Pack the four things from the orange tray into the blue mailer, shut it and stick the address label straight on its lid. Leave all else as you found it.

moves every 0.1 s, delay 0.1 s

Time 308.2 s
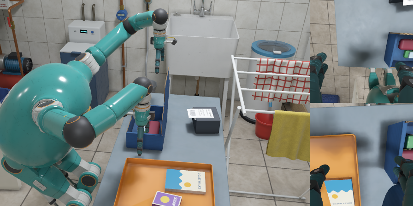C531 R495698503500600501510499600124t500429645i512570646m488570646e447646447 L510668624500600500488500401126t500575645i512426647m488426647e472639680

R534509461
R542512468
R546514474500499500500
R548515478e523507513
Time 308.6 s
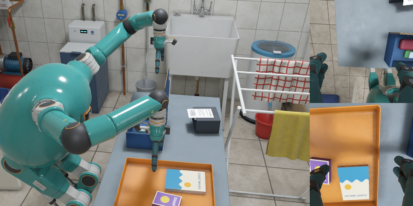C531 R511703488499600501509499600124t500429645i512570646m488570646e450650447 L510668624500600500488500401126t500575645i512426647m488426647e472639680

R548516480e525507516
R546516483e526509518
R537514487e522509516
R527510492e516506513
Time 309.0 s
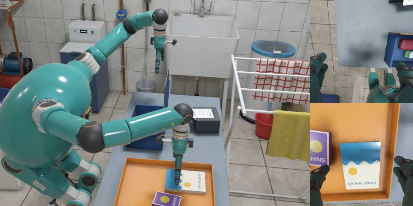C531 R530710479499600501509500600124t500429645i512570646m488570646e461654454 L510668624500600500488500401126t500575645i512426647m488426647e472639680

R514505496
hold
hold
hold
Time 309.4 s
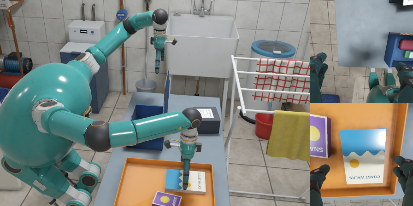C531 R533711478499600500509500600124t500429645i512570646m488570646e463654456 L510668624500600500488500401126t500575645i512426647m488426647e472639680

hold
hold
R501506503t500502501i500498501m500498501
R502513505t500510503i500491503m500491503
R502518504t500503500i500496500m500496500
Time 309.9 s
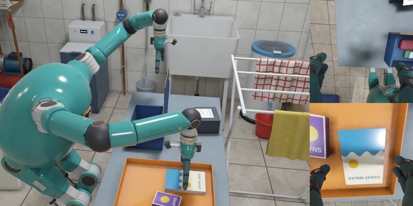C531 R534714479500600500509500600118t500432647i512568647m488568647e464655456 L510668624500600500488500401126t500575645i512426647m488426647e472639680

R501518501t500507502i500494502m500494502
R500517500t500520502i500484502m500484502
R500515500t500499500i500499500m500499500
R500509500t500508500i500493500m500493500
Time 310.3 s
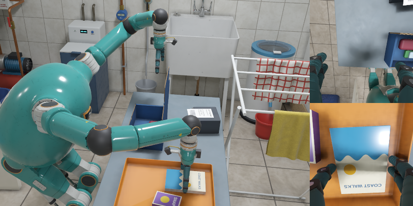C531 R534720480500600500509500600100t500441648i512559649m488559649e464658456 L510668624500600500488500401126t500575645i512426647m488426647e472639680

R500507500t500502500i500499500m500499500
Rt500505500i500497500m500497500
Rt500502499i500498499m500498499
Rt500505500i500496500m500496500
Rt500512501i500491501m500491501
R500498500t500513501i500490501m500490501
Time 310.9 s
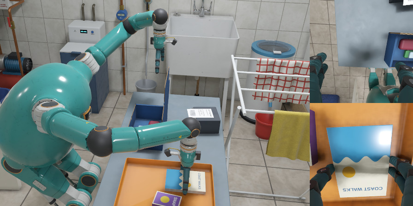C531 R534722480500600500509500600101t500441647i512559648m488559648e464659456 L510668624500600500488500401126t500575645i512426647m488426647e472639680

R500486500t500515500i500487500m500488500
R498472500500499499500t500516500m500487500
R489462503500496499500t500518500i500486501m500486501e491481497
R479461508500491500500t500519500i500485501m500486501
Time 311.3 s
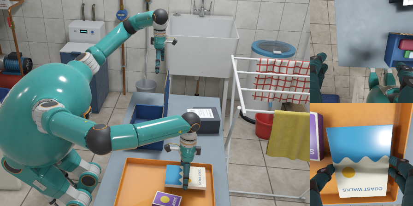C531 R532712480500600500506500600099t500441646i512558647m488558647e462655455 L510668624500600500488500401126t500575645i512426647m488426647e472639680

R468471511500486500500t500520500m500485501
R460484513500483500500
R457490515500481501500t500522500i500483501m500483501
R457491516500481501500
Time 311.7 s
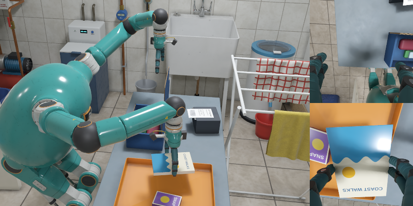C531 R516703486500600500483500598099t500442646i512558647m488558647e453651449 L510668624500600500488500401126t500575645i512426647m488426647e472639680

R457491518500481501500t500524500i500481501m500482501e479492489
R458491519500481501500
R460492521500481500500t500526500i500480501m500480501
R464493523500481501500
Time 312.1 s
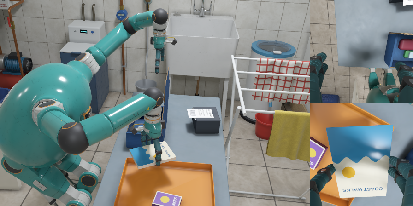C531 R499699494501600499456501590099t500442646i512558647m488558647e444648445 L510668624500600500488500401126t500575645i512426647m488426647e472639680

R472494527501481501500t500528500i500478501m500479501
R480495532501481501500
R488497536500481501500t500530499i500477501m500477501
R494498539500481500500e524492519
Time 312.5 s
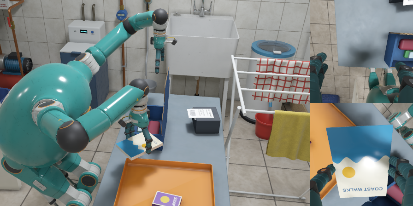C531 R489697508500600500432500574099t500442646i512558647m488558647e448647447 L510668624500600500488500401126t500575645i512426647m488426647e472639680

R500499541500482500500t500532499i500475501m500475501e528492524
R504500543500482500500e531494528
R507501545501481501500t500533498i500474500m500474500e533497532
R508501546501481500500t500535498i500473500m500474500e531497534
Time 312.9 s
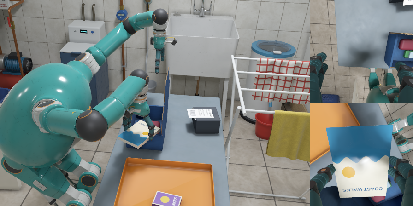C531 R491697526500600500414500552099t500442646i512558647m488558647e461644459 L510668624500600500488500401126t500575645i512426647m488426647e472639680

R508501546500481500500e530498537
R509500546500482500500t500537497i500472500m500472500e527499537
R509500545501482500500e524500538
R508501542501483500500t500538497i500470500m500470500e520501537
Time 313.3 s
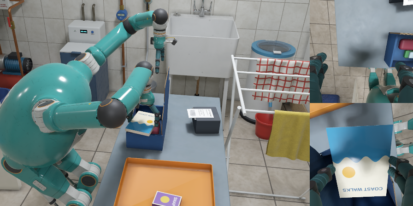C531 R495698546499600500404500526098t500442646i512558647m488558647e473643476 L510668624500600500488500401126t500575645i512426647m488426647e472639680

R506501533500486499500
R505500524500490499500
R502499513
Rt500537497i500471500m500472500
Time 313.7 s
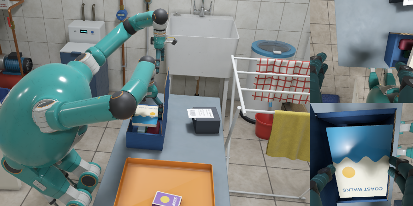C531 R497698557500600500401500511098t500442646i512558647m488558647e478644486 L510668624500600500488500401126t500575645i512426647m488426647e472639680

hold
hold
R503509499
R505518499
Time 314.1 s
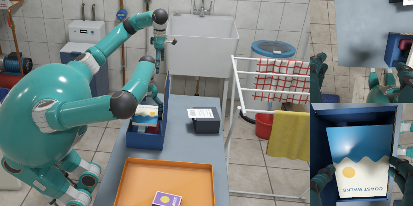C531 R498699557500600500401500511098t500442646i512558647m488558647e478645486 L510668624500600500488500401126t500575645i512426647m488426647e472639680

R504525499
R502526500
R500522500e503509499
R500515500e501504498
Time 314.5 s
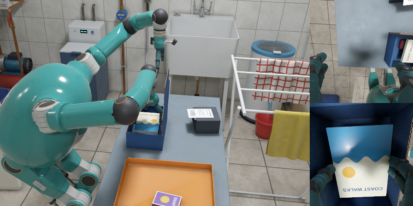C531 R499710557500600500401500511098t500442646i512558647m488558647e480650485 L510668624500600500488500401126t500575645i512426647m488426647e472639680

R500511500
R500509500
hold
R500501500
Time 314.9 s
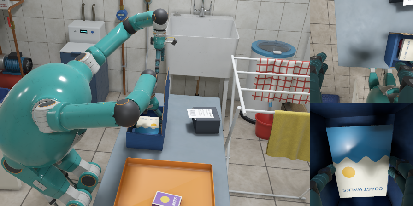C531 R499714557500600500401500511098t500442646i512558647m488558647e481651485 L510668624500600500488500401126t500575645i512426647m488426647e472639680

Rt500536497i500472500m500473500
hold
Rt500527500i500479501m500479501
R500501500t500509501i500493501m500493501
Rt500499500i500501500m500501500
Rt500498500i500502500m500502500
R500501500t500497500i500503500m500503500
Rt500497500i500504500m500504500
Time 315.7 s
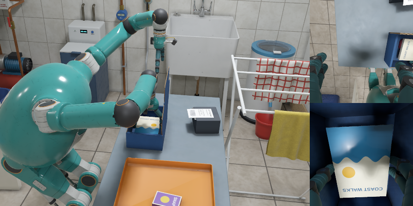C531 R499714557500600500401500511104t500439646i512560647m488560647e481652485 L510668624500600500488500401126t500575645i512426647m488426647e472639680

R500497500t500495500i500504500m500504500
R499486500t500497500i500501500m500501500
R497473499
R494466490
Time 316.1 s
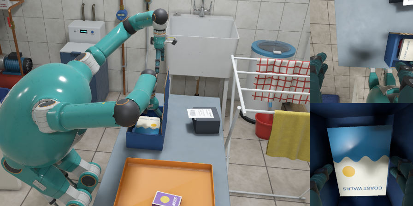C531 R498710557500600500401500511111t500435646i512563647m488563647e480649485 L510668624500600500488500401126t500575645i512426647m488426647e472639680

R492466479e485482480
R490478465500501500500i500501500m500501500e480488467
R489492454500502500500e477498459
R490500449500503501500e473504454
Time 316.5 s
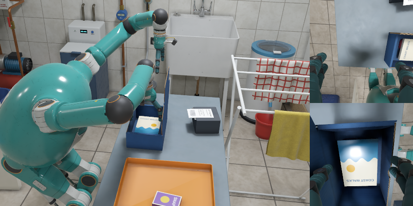C531 R494699545501600500401501512111t500435646i512563647m488563647e472645472 L510668624500600500488500401126t500575645i512426647m488426647e472639680

R491500448500503501500e470505457
R492501448e467505459
R495502448500502500500
R501503448500503500500
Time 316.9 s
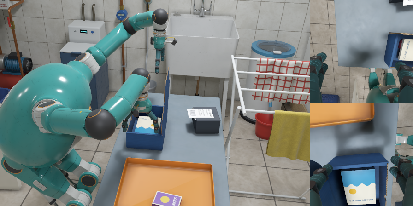C531 R490699523500600501401500516112t500435646i512564647m488564647e457647454 L510668624500600500488500401126t500575645i512426647m488426647e472639680

R505505449499503501500
R510506450499502500500
R515507451500502500500
R520508452500503500500e481505488
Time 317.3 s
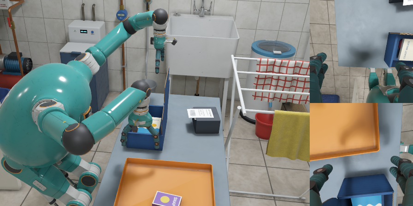C531 R493701501500600500402500520112t500435646i512564647m488564647e444651443 L510668624500600500488500401126t500575645i512426647m488426647e472639680

R523509453499503500500e487504492
R524509455499502500500e491505494
R524510455500502499500e495505496
R525510455500503499500
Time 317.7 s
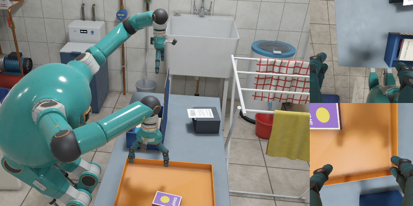C531 R502705481499600500403499523112t500435646i512564647m488564647e440653441 L510668624500600500488500401126t500575645i512426647m488426647e472639680

R525510455499503499500
R524509457499502500500
R523508460500502500500
R518507468500502499500
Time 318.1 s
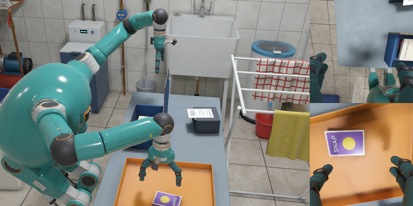C531 R512709461499600500404499527112t500435646i512564647m488564647e442656441 L510668624500600500488500401126t500575645i512426647m488426647e472639680

R513505477
R506502488
hold
hold
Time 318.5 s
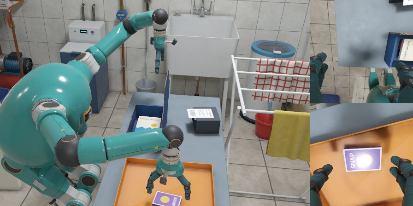C531 R517711453500600500404500528112t500435646i512564647m488564647e444657441 L510668624500600500488500401126t500575645i512426647m488426647e472639680

R500500500
hold
R499504501
R498510502
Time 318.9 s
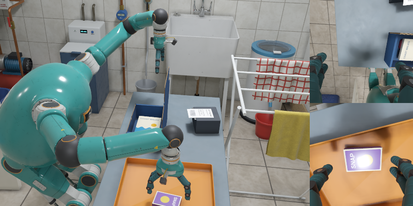C531 R517711453500600500404500528112t500435646i512564647m488564647e444658441 L510668624500600500488500401126t500575645i512426647m488426647e472639680

R497515502500499500500
R498518501
R500517500e500500500
R500516500e501501500
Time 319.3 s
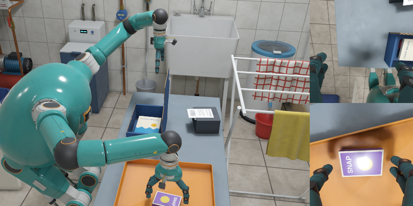C531 R516719453500600500404500527112t500435646i512564647m488564647e443659441 L510668624500600500488500401126t500575645i512426647m488426647e472639680

R500511501
R500506500
hold
hold
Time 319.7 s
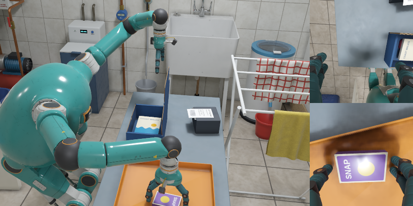C531 R516721453500600500404500527112t500435646i512564647m488564647e443660440 L510668624500600500488500401126t500575645i512426647m488426647e472639680

hold
Rt500509500i500492500m500493500
Rt500512500i500489500m500489500
Ri500489500m500489500
Rt500506500i500489500m500489500
Rt500504500i500496500m500491500
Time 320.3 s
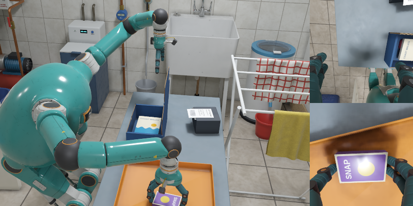C531 R516721453500600500404500527090t500446646i512552647m488552647e443660440 L510668624500600500488500401126t500575645i512426647m488426647e472639680

Rt500499500i500497500m500497500
Rt500516501i500487500m500488500
Rt500531499i500476499m500477499
R500493500t500536496i500473498m500473498
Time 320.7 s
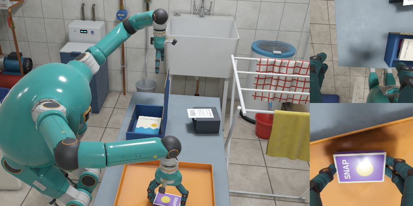C531 R516721453500600500404500527086t500446646i512550647m488550647e443659440 L510668624500600500488500401126t500575645i512426647m488426647e472639680

R500479500t500537495i500468496m500468496
R498467506500502500500t500540492i500468495
R493461516500506500500t500539493
R488468528500511501500
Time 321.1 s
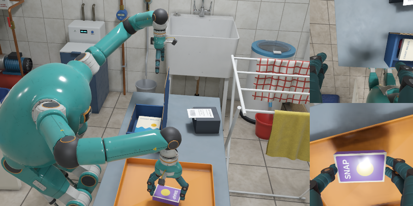C531 R515709456501600500405500531085t500447646i512550647m488549647e442656441 L510668624500600500488500401126t500575645i512426647m488426647e472639680

R483480538500516501500
R481490544500518501500t500537494i500469496m500469496e497492501
R481493546500519500500e501492503
R481493546500519501500t500535495i500470496m500470496e504493504
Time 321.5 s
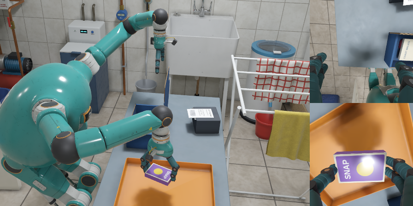C531 R507703474501600500416501554085t500447646i512550647m488549647e441653441 L510668624500600500488500401126t500575645i512426647m488426647e472639680

R480493546500519501500
R481493545500519501500t500534496i500471497m500471497
R482493545501519501500i500472497m500472497
R485493546501519500500t500533496m500473497
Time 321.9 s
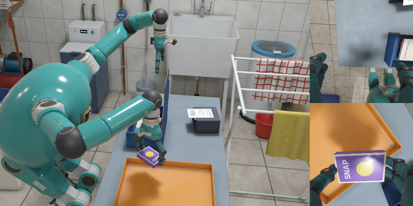C531 R500700494500600500434500575085t500447646i512549647m488549647e446650444 L510668624500600500488500401126t500575645i512426647m488426647e472639680

R487494547500519500500e520490517
R490496548500519501500e523489520
R493497548500519501500e526490524
R496497548500519500500e527490527
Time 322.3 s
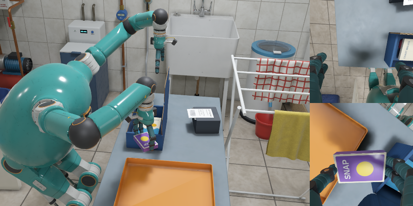C531 R495698515500600499458500591085t500447646i512549647m488549647e456646453 L510668624500600500488500401126t500575645i512426647m488426647e472639680

R498498548500519500500e527490531
R501499549501519500500e527492534
R503499550501519500500t500532496i500473497m500474497e526492538
R504499549500519500500e524491541
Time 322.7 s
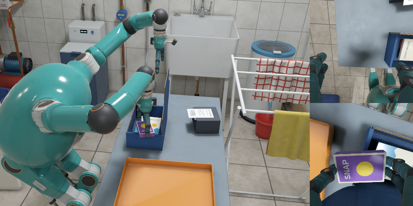C531 R496698536500600500485500599085t500447646i512549647m488549647e468642468 L510668624500600500488500401126t500575645i512426647m488426647e472639680

R504500548500518500500e521492541
R504500542501516500500e516494536
R503500531501512500500e510495527
R502500519500507499500
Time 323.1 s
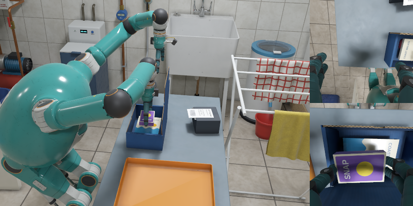C531 R498698554499600500508500600085t500447645i512549647m488549647e475639484 L510668624500600500488500401126t500575645i512426647m488426647e472639680

R501499508500503499500t500532497i500474497
hold
R500500499501500500500m500475497
Rt500531497
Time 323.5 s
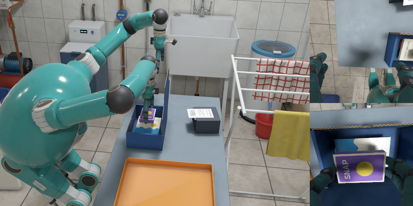C531 R498698556500600500511500599085t500446645i512549647m488549647e476639485 L510668624500600500488500401126t500575645i512426647m488426647e472639680

R500500500
R500506500
R500517500
R500524500
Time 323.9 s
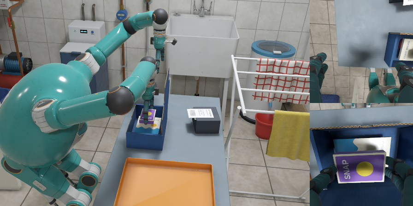C531 R498701556500600500511500599085t500446645i512549647m488549647e476641485 L510668624500600500488500401126t500575645i512426647m488426647e472639680

R500523500
R500519500
R500513500
R500508500i500475498m500476498
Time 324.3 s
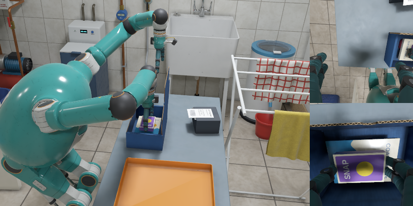C531 R498709556500600500511500599085t500446645i512549647m488549647e478645485 L510668624500600500488500401126t500575645i512426647m488426647e472639680

hold
R500501500
hold
hold
Rt500516500i500487500m500487500 L498500497501504499500t500492500i500508500m500508500
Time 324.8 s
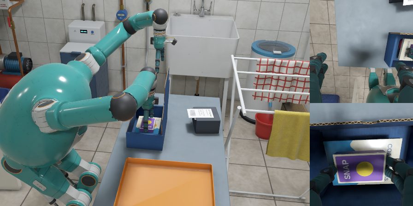C531 R498710556500600500511500599085t500446645i512549647m488549647e478645485 L510668624500600500488500401126t500575645i512426647m488426647e472639680

R500502500t500499500i500500501m500500501 L495500493501509498500t500488500i500512500m500512500
Rt500499500i500502500m500502500 L493500490502514498500t500489500i500511500m500511500
Rt500498500i500503500m500503500 L493501489503516497500t500491500i500511500m500511500
Rt500497500i500503500m500503500 L492501488503517497500t500493500i500511500m500511500
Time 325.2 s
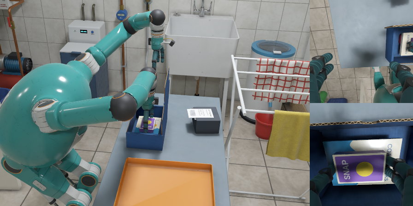C531 R498711556500600500511500599091t500444645i512552647m488551647e478645485 L507668620504600503470504405105t500562646i512440647m488440647e473638679

R500497500t500494500i500507500m500507500 L491500488502517497500t500494500i500511500m500511500
R500486500t500496500m500505500 L491500488502517497500t500494500i500509500m500509500
R500475498500499500500t500499500e494486500 L492500488502517497500t500494500i500504500m500504500
R498471488501495498500t500501500i500501499 L491500488503517497500t500493500i500503500m500503500
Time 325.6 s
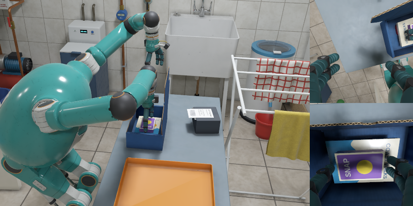C531 R498705556500600500510500599101t500439645i512558647m488557647e477643485 L504668615509599505447509415086t500554646i512451647m488451647e474638677

R496473477502491496500t500501500 L491500488503517496500t500495500i500507500m500507500
R495482468504488494500t500501500 L491500487502518496500t500501500i500501500m500501500e500495496
R495491464504485494500 L491500488502518497500t500500499i500501500m500501500
R495497462504484494500 L491500488503517497500t500498500i500498500m500498500
